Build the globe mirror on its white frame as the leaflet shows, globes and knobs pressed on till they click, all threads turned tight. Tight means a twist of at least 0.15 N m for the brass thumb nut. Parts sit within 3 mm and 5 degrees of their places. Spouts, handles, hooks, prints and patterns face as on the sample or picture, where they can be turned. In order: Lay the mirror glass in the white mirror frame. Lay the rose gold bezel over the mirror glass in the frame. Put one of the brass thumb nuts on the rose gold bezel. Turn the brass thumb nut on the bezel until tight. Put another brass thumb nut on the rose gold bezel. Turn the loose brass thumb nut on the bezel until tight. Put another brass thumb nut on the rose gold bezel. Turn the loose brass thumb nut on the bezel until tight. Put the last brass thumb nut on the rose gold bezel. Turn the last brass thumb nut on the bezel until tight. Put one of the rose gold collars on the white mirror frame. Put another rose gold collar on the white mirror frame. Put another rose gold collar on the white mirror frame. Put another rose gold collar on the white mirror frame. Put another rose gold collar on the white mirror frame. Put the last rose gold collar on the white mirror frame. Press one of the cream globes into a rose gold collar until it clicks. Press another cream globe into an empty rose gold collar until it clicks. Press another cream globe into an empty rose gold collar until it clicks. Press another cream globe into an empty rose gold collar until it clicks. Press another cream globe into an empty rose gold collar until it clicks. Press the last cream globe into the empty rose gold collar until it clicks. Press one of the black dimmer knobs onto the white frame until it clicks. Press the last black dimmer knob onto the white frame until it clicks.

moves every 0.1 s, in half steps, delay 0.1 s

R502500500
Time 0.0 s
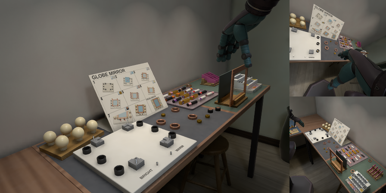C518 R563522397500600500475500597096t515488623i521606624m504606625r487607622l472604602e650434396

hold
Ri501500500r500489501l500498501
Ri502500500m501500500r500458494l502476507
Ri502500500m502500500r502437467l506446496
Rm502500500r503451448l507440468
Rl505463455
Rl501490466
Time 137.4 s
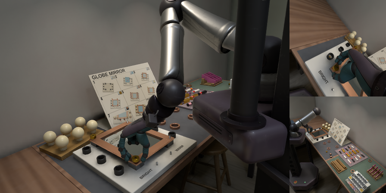C518 R491592389500600500401500515035t515522624i524572625m506572625r490541565l479539559e533480451

R502498499500490500500r500499501
hold
hold
hold
R500500498t500505500i500495500m500495500
R500502498
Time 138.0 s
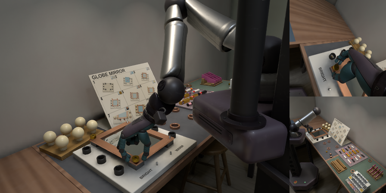C518 R491591389500600500401500511033t515523624i524571625m506571625r490540566l479539560e534480452

Ri500495500m501495500
Rt500504500i500495500m501495500
Rt500504500i500495500m500495500
Rt500504500i500495500m500495500
Rt500499500i500495500m500495500
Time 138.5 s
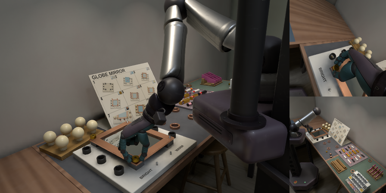C518 R490592389500600500401500511019t515529624i524563626m506563625r490540566l479539560e534480452

Rm500499500
Rt501511497i499495498m499496498r500500499l500500499
Rt502522493i498491496m499491495r500500497l501500497
Rt503529489i497487494m499487493
R502498500500502500500t503527490i497486495r500500497l501501497
R502498500500514500500m500488495r500500497l501500497e492512500
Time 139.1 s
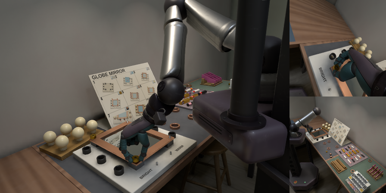C518 R491592389500600500401500511015t515531624i524560625m506561624r491540563l479539557e534480452

R502498500500526500500l500500498
R502498500500534500500r500500497l500500498
R502498500500538500500
R502498500502540500500m499487494r499501497l500501498
R504498501502542500500
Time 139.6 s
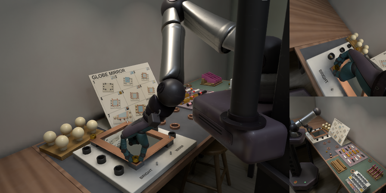C518 R490592389500600500405500532015t512531624i524559625m506561625r490540559l479540553e529483449

R504498501502542500500
R503498503500542500500t508526490i498488495r500501499l500501499e470522482
R503498503500540500500
R504498501500538500500
R504498501502528500500t511526490r500501499l500501499
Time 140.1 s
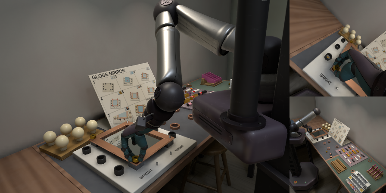C518 R490592389500600500417500556013t510532623i525559625m506561625r490541557l478541552e522487445

hold
hold
hold
Rt513525490i496487495r500501499
hold
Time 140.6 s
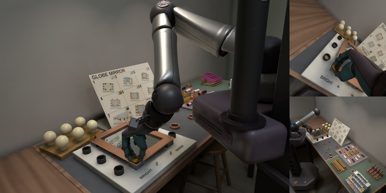C518 R491592389500600500422500563013t510532623i525559625m506561625r490542556l478542551e521488444

Rt507513496i498493497m500493497
R502496500t499500500i501500500m500499500r500499501
R502494500t500498500i501502500m500502500
R502490499t500496500i500504500m500504500
R503484497t502495500i500507500m500506500r500499502l500499501
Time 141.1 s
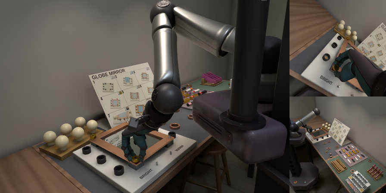C518 R491592389500600500422500563018t509529623i526562625m506563625r490542556l478542551e521487444

R505476497t504495501i499507500r500497503l501497503
R505476497t504498501i499504500r500499506l500499504
Rt503500501i498501500r500500504l500499503
Rt502501500r500500503l500501504
Rr500500502l501499504
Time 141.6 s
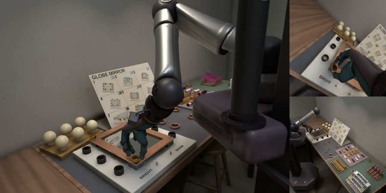C518 R491588389500600500422500563028t514525624i524568625m506568625r490540562l478540556e523484444

Rr500500502l501499504
Rr500500502
R502498499500496500500t501504500i500496500m500495500r500500502
R502498499500468500500
R504498499500438500500t500504500i500496500m500495500e552480540
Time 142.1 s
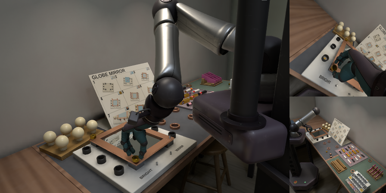C518 R491588389500600500420500560021t515528624i524565625m506564625r491540565l479539560e524484445

R506498501500414500500t500504500i500496500m500495500
R506498501498410500500i500496500m500495500
R504500501500432500500t500503500i500496500m500495500
Rt500504500i500496500m500495500
R502500499500484502500t500504500i500496500m500495500
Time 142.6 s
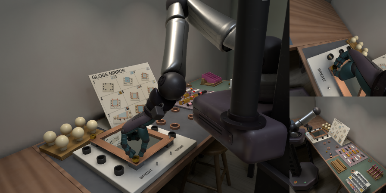C518 R491588389500600501401500513010t515533624i524559625m506557626r491540566l479539560e536478452

R502500499t500504500i500496500m500495500
R504502499t500504500i500495500m500495500
R502506499t500504500i500495500
R502514499t500504500i500495500
R502522499t500504500
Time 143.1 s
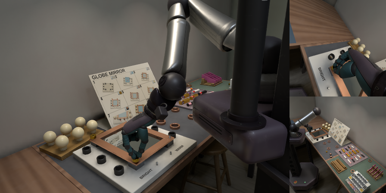C518 R491588389499600500401499511000t515539625i523551625m506549625r491540566l479539560e537479453

R505530497t500502500i500499500m500500499
R507538498499504498500t500508497i499498499m500497498r500500499l500500499e477546511
R509540498499518496500t501510497i500498499m500496499r500501498l500500498e464552503
R511538499499536496500t502512496m500496499r500500497l500500497e450558493
R511538497500550494500t502513495i500498499r500500497e438560482
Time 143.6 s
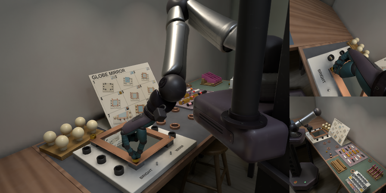C518 R490589389498600500402498519000t514537625i523548624m506547624r491540564l479539558e534482453

R511538497500556494500t503515495i499498499m500497498r499500497l501501498e434562477
R512538495500558494500e432562474
R514538495499558496500t504517494i499498499m499496498r500501498l500501498
R514536495499558496500
R512536495499558496500t506518494i499497499m499494498r500501498l500501498
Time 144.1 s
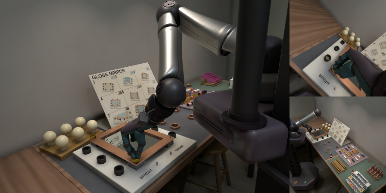C518 R490589389498600500419498559000t509539624i522547623m505548623r490541560l479540554e524489448

R512536495499558496500t507519493l500501498
R512536493499558496500
R510536492499558496500t508521492i499497499m500492497r500501498l500500498e452560471
R510536492497556495500
R508534492497540497500t508522492i499497499m499491497r500501498l500501499
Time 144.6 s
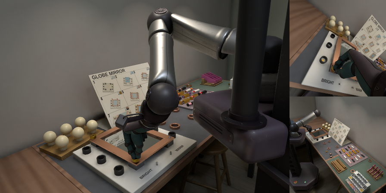C518 R490589389499600501448499585000t509540623i522544622m506549623r490542557l478541552e516496443

R509532490497524497500
R508522492
R508510492t508516494i500499500m502494499
R508498494t507510497i501502501m503496500r500500501
R506488493t505506498i501503501m502497500r500499502l501499502
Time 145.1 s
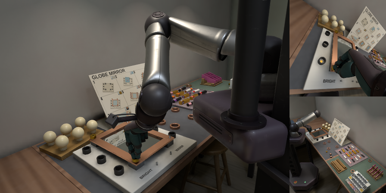C518 R491589388501600500454500589000t513541624i523546624m506549624r490543557l478542552e515497442

R505488495r500499503l501498503
Rt503507498m499497499r500499503
Rt503509497m500497498
Rt503510497i500499500m500496498
Rt503511497
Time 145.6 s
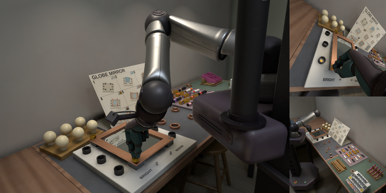C518 R491587388500600500454500589000t514542624i523548624m506550625r490541560l479540554e516495442

Rt503511496i499497499m499495498r500500499
Rt503512495m499494497l500501499
Rt502504498i499500500m500498499r500501497l500501498
R500500500t502502499i500501500
Rr499500500l501500500
Rm499499499l501500501
Rr500500502l500499502
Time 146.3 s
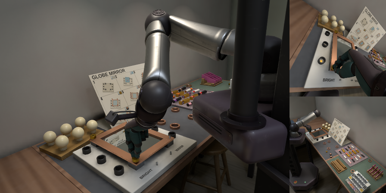C518 R491587388500600500454500589000t514540624i523549624m506550625r490542559l479541553e516495442

R502500499
Rm500498500r500500501
hold
R503494513500498500500t501502500i500502501m501500500r500499501
R503482536500496500500t501494501i501509502m501509501r500499503l501500502
R503474569500492502500t501486500i501517501m500516500r500498504e568468559
R503476600500486502500t500484500i500519500m500518500l500500502e599460579
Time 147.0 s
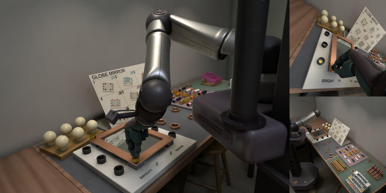C518 R491585393500600500452500588009t515535624i524558626m507558625r490540563l479540556e521493446

R504484621500480500500i500512499r500500502l500500502e624460589
R505490633500476500500r500500502e640460583
R511496635500476500500i500501500l500500502e650462576
R519498637502476500500r500500501e655464562
R529500636502476500500e661466549
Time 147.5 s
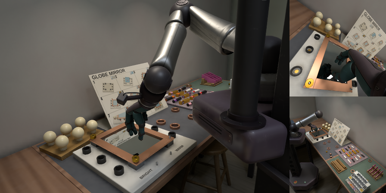C518 R492584417501600499440501580032t515524624i524570625m507570625r490540566l478540559e549484464

R540502632501476502500l501499501e664468536
R550504628500476502500e664470519
R561506623500476502500e661472506
R571506619500476500500e655472490
R578506615502476500500e646474479
